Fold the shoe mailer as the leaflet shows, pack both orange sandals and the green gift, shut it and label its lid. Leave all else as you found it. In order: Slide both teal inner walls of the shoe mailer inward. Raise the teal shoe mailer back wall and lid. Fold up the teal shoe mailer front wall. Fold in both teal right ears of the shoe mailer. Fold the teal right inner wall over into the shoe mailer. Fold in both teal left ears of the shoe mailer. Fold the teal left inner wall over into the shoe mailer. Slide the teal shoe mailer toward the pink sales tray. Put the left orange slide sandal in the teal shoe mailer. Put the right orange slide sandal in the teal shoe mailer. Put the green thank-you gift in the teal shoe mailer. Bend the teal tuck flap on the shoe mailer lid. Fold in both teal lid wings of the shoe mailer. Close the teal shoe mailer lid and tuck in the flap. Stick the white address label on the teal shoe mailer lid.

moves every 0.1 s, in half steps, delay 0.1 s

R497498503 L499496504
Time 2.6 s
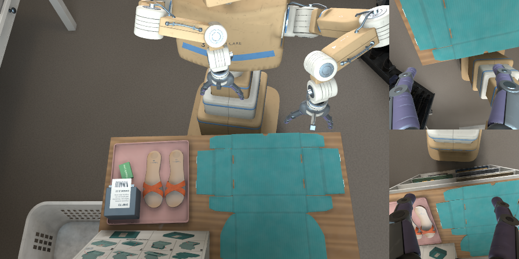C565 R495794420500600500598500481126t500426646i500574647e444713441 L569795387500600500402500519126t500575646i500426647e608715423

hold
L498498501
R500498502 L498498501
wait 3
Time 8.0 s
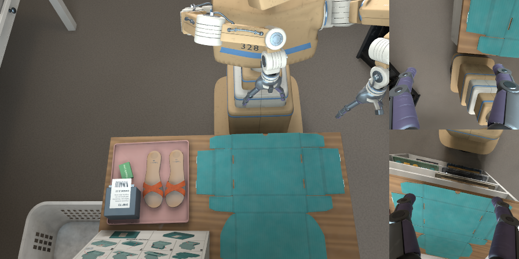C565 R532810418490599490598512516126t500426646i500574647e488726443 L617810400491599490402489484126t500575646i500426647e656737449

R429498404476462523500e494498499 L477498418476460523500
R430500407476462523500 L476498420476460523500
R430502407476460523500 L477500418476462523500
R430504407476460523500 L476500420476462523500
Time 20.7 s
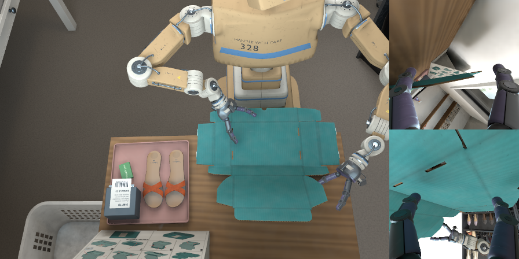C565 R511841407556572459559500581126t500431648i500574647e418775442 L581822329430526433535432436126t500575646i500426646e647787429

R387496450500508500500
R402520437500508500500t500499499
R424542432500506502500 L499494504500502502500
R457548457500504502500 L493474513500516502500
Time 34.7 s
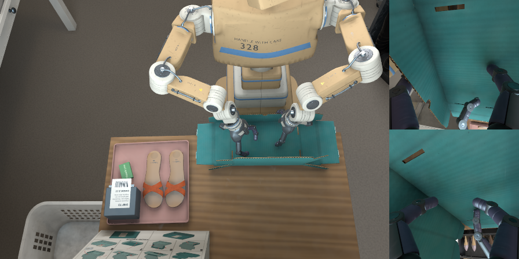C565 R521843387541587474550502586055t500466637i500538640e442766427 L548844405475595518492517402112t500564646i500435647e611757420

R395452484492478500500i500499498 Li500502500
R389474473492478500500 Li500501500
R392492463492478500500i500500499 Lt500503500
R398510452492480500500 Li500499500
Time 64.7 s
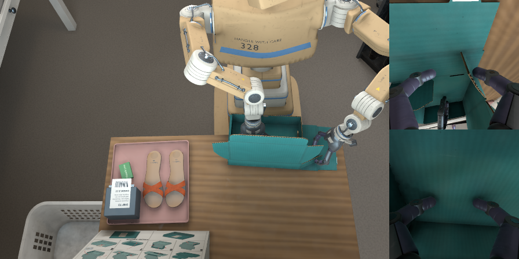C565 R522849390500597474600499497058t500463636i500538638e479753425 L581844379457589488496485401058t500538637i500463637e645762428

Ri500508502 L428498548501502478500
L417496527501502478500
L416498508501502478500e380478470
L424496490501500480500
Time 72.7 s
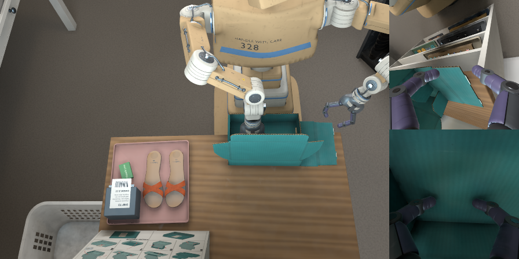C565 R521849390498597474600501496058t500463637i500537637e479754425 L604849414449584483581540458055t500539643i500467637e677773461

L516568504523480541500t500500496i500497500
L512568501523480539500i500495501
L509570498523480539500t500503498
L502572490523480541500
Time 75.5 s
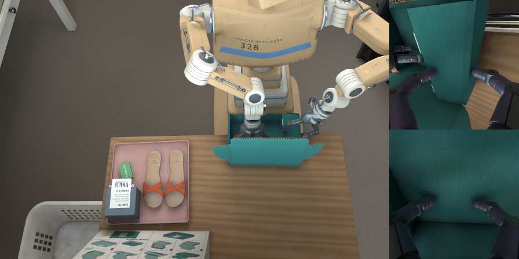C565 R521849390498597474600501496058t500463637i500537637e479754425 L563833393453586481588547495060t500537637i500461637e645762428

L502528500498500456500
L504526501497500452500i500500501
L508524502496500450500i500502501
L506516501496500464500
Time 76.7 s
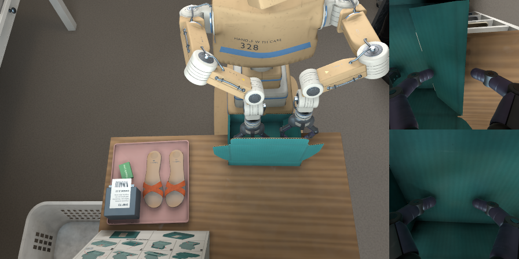C565 R521849390498597474600500496058t500463637i500537637e479754425 L565841393496597478600503495058t500534633i500459638e616754421

L495506503491500496500
L493506502490500500500t500500499
L495506503487500501500t500499503i500507499
Ri500501502 L497508505487500501500t500499505i500509499
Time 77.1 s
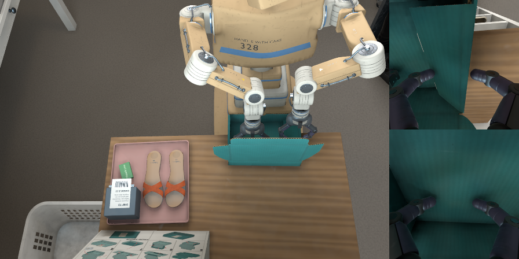C565 R521849390498597474600500496058t500463637i500537637e479754425 L564842393499596471600500495056t500533631i500461637e613753421

Rt500501501 L499512504488500499500t500499503i500509498
L503516505488500499500
L507516506487500501500t500499499
L509514506487500501500i500504499
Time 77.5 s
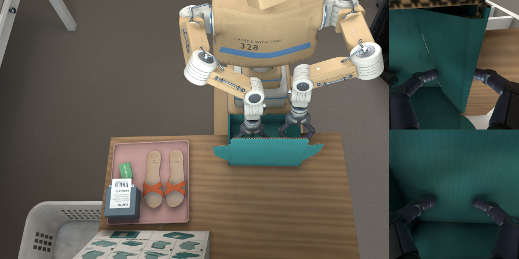C565 R521849390499597474600500496058t500463637i500537637e479754425 L564844393498592462600499495048t500532634i500467636e611754421

L509512504488500499500t500499499i500504499
L507510504488500499500i500503498
L507508504487500501500t500499499i500503498
L507508504487502501500t500499499
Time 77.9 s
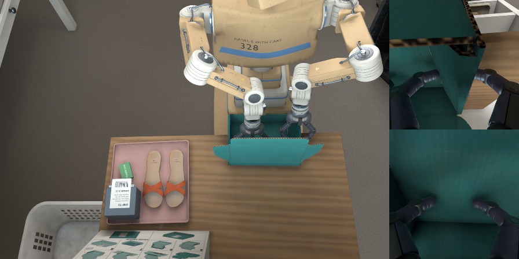C565 R521849390499597474600500496058t500463637i500537637e479754425 L566847393498588453600500495046t500531633i500469634e611756420

L507506504490502500500t500499498i500503498
L507504504490500500500e485496501
L507502504487500501500t500499499i500504498e479488503
L505500503487500501500t500499499i500505498e479490503
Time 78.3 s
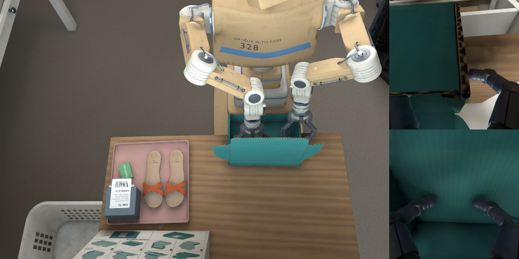C565 R521849390499597474600500496058t500463637i500537637e479754425 L567848393497584446600500495045t500530631i500469633e610757420

L503500503490500500500t500495497i500509495
Rt500500501 Li500510495
L501498502498500500500t500494498i500512495
Ri500500501 Lt500495499
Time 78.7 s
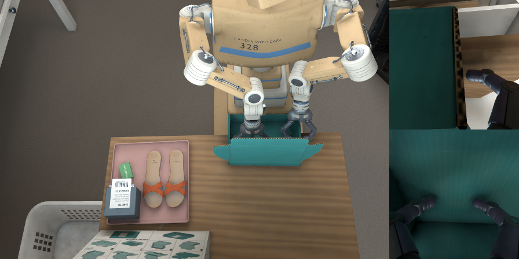C565 R521849390499597474600500496058t500463636i500537637e479754425 L567848393497581442600500495038t500525628i500471631e606756420

Li500512495
Lt500497499i500513495
Rt500501502 Lt500497499i500514494
Lt500497499i500515494
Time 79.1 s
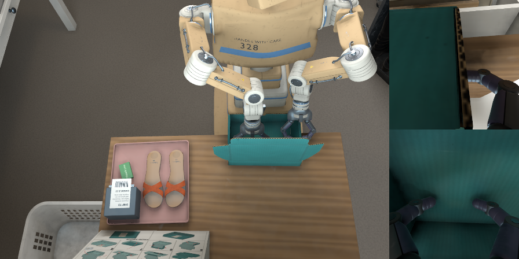C565 R521849390499597474600500496058t500463636i500537637e479754425 L567848393497581441600500495030t500521627i500474630e605756420

Lt500496499i500515494
Lt500496500i500515494
Lt500496499i500516493
Lt500496499i500517493
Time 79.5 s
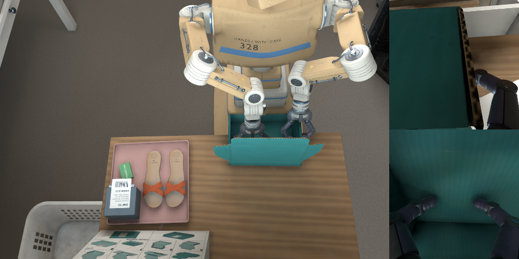C565 R521849390499597474600500496058t500464636i500538637e479754425 L567848394497581441600500495024t500517627i500477630e605756420

Lt500495498i500518492
Rt500499502i500498502 Lt500494498i500519491
L506498499i500520490
Lt500494497i500521489
Lt500494497i500522489
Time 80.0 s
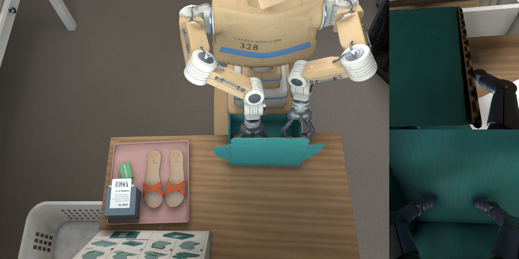C565 R521849390499597474600500496058t500463636i500538637e479754425 L567848394497581441600500495022t500516627i500477630e606755420

Lt500493496i500522488
Ri500498501 Li500523488
Rt500499501 Lt500492496i500523487
Ri500497501 Lt500491495i500525486
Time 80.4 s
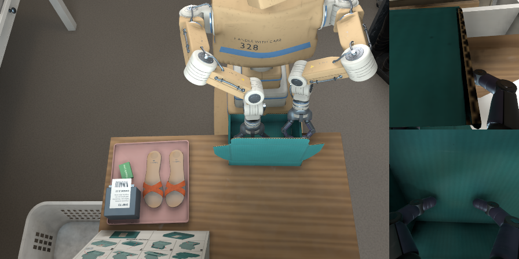C565 R521849390499597474600500496058t500463636i500538637e479754425 L567848394497581441600500495021t500515627i500478630e606755420

Lt500490496
Lt500490496i500522487
Lt500490496i500521488
Rt500500502 Lt500490495
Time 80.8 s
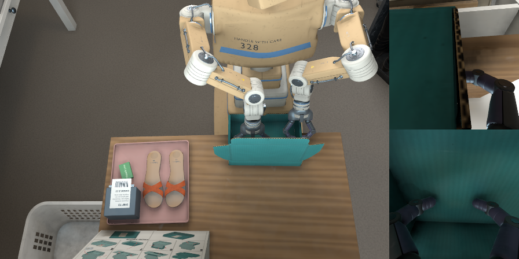C565 R522849390499597474600500496058t500463636i500537637e479754425 L568848393497581441600500495010t500512626i500486629e606756420

Lt500489495i500518489
Lt500492497i500512494
L498496501498500500500t500494499i500508497
L498500501494500490500t500493497i500511495e457494506
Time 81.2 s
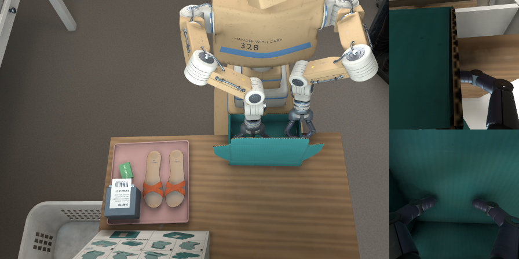C565 R522849390499597474600500496058t500462636i500537637e479754425 L568848393497581441600500495005t500510627i500489629e606755420

Rt500501502 L498504500489500479500t500492495i500513492e416488514
L497508497486502474500t500491494i500515490
L497512495483502475500t500489493i500517489
Rt500501501 L499516494483502484500i500516491
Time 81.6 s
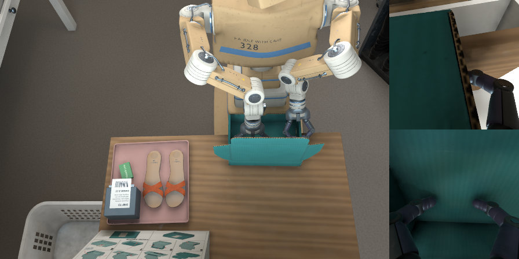C565 R522849390499597474600500496058t500463637i500538637e479754425 L568848393508575435599485494006t500511627i500489628e593754423

L499518494486502490500t500489495i500518490
L500520492491502496500e480534499
L500520492494502499500
L501520494
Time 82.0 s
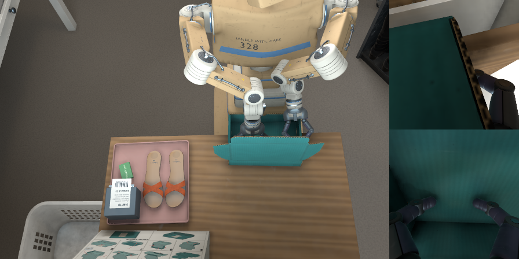C565 R521849390499596474600500496058t500463636i500538637e479754424 L568849392511569428598479495007t500513628i500490626e584759424

Rt500500501i500497501 Li500516493
hold
hold
Ri500496501 L500508498t500493497i500509497
L498502500t500499500i500501500
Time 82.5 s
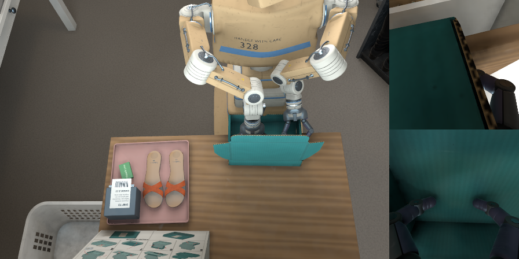C565 R522849390499596474600500496058t500463636i500538637e479754424 L568849392511569428598479495007t500513628i500490626e583759424

Rt500500502 L498500500498500500500t500502500i500498500
Lt500504500i500496500
Lt500509502i500489502
R497512503t500501502 L501496502502500500500t500520504i500474510
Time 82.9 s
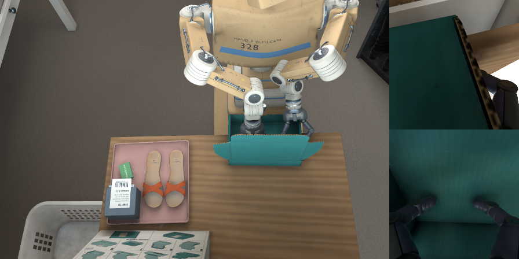C565 R522849389499597474600500496058t500463636i500537637e479754425 L568849392512568428598479496012t500517628i500489625e583759425

R497502503 L504482509514498510500t500520508i500472510e540454497
R498494501500502500500 L504462516530496522500t500512506i500471509e590426495
R495494488499516496500 L502436515541496527500i500481505e636414500
R490498473500532492500t500499500i500500499 L497414512545498527500i500498502e659430508
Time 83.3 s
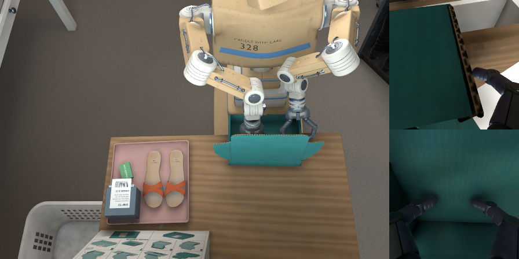C565 R521848389499597474600500495054t500464637i500535638e479754425 L568846393508576436599486496058t500537635i500462636e591751424

R486502466500538490500t500499499i500502499 L498416510542504529500i500507500
R484504463500540490500i500503499 L502430509536506531500
R484506463500540490500t500498500 L506444516531506532500t500501500
R480508462500536490500t500497501 L511452523532506530500
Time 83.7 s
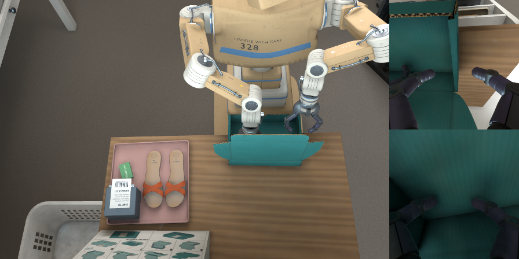C565 R519848382498597476594493467055t500465636i500536637e478756424 L568830396488592462599511494059t500537636i500462638e621740427

R467508465500522492500t500496502 L515460532532506530500
R450508469 L516468537530506530500
R443506474e464502497 L510482527520504519500
R439508473498498500500t500494503e467502498
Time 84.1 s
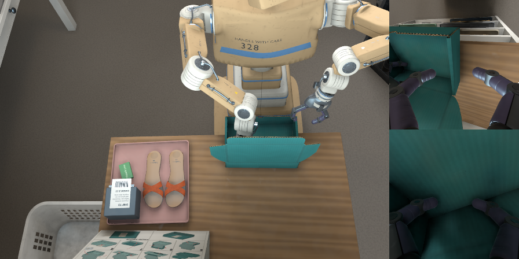C565 R512849375498597477588490454054t500466634i500537637e475759423 L571822403467593482594533495059t500537636i500462638e642743433

R439508473t500493503 L497496503
R441506473499496498500t500492504
R439506473
R439508473
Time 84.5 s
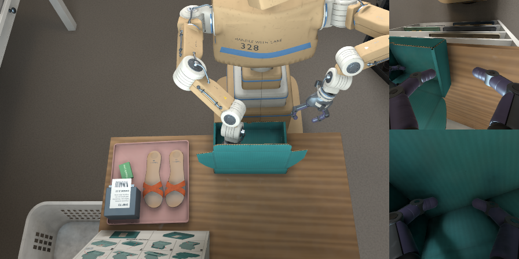C565 R500849369499597477589491455054t500466635i500537637e469758423 L571822404466593484594534495059t500537636i500462638e644744434

R439508473498498500500t500492503
R438508475
R440508475
R444506478499498498500t500491502
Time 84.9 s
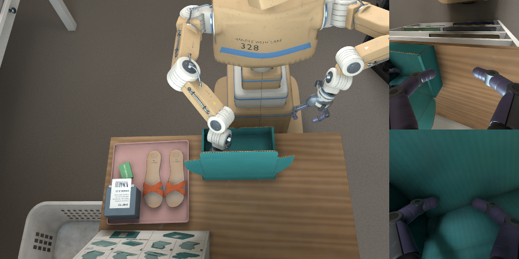C565 R490849364498597477589491456054t500466635i500537637e463759423 L571822404466593484594534495059t500537636i500462638e645744434

R467496494
R490478514498492500500
R497436530499466506500
R488400542501440515500t500500501
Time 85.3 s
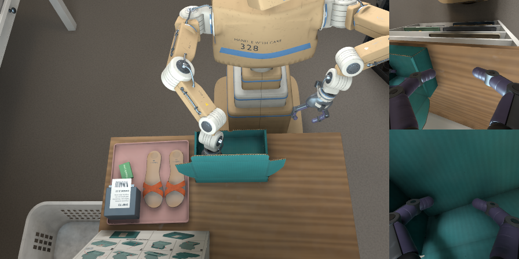C565 R484847362499597476590490458061t500459636i500537637e459758424 L571822403466593484594534495059t500537636i500462638e645744434

R466390554503426519500t500503500
R445406563505424520500t500504500e442438543
R423428570507422520500e424456549
R408454572507424520500t500502500
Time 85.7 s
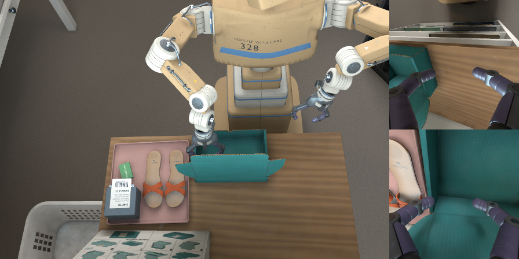C565 R475825374499597477599504512059t500461637i500537637e448742432 L571822404466593484594534495059t500537636i500462638e645744434

R399478574507424520500e414488557
R395494575505420520500
R394512571505422520500 L500498502
R393522568505424520500
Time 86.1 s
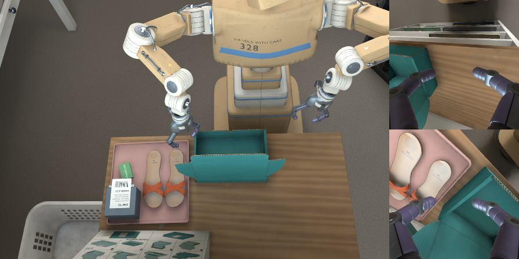C565 R454822389497598479576516563058t500462637i500537637e429739445 L571822404466593484594534495059t500537636i500462638e645744434

R395530567507424520500e424538560
R403530559505428520500
R439520539503454513500
R480506516
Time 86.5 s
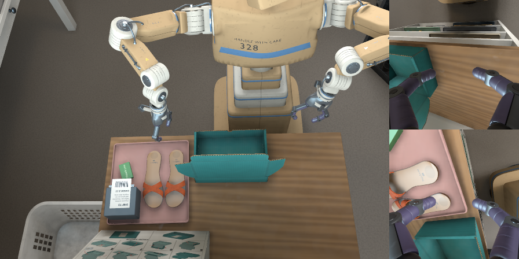C565 R433828401495598480532521593058t500462637i500537637e412745459 L571822404466593484594534495059t500537636i500462638e645744434

R501498502501498502500
hold
hold
hold
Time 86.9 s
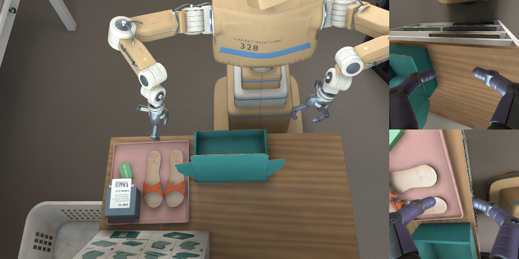C565 R432829402495598480529520594058t500462637i500537637e411747461 L571822404466593484594534495059t500537636i500462638e645744434

hold
L503498503
hold
L503498503
hold
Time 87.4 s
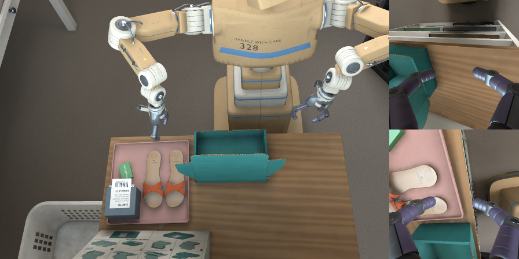C565 R432829402494598480529520594058t500462637i500537637e411746461 L571822404466593484594534495059t500537636i500462638e645744434

hold
B500499501
B501492510
B504480526
B507467543
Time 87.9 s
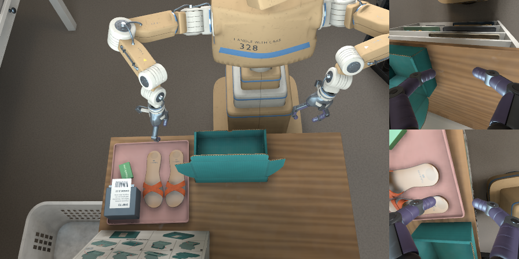C565 R433828401494598480528521594058t500462637i500537637e410747459 L572822404466593484594534496059t500537636i500462638e644744436

B509456556
B510451563
B510451563
R501496502 B509455557
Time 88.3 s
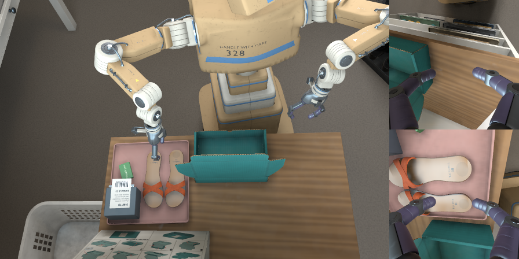C565 R432829379498598480511520597058t500462637i500537637e401747436 L568822407469593478593534513059t500537636i500462638e636744449

B507464546
B504478529
hold
hold
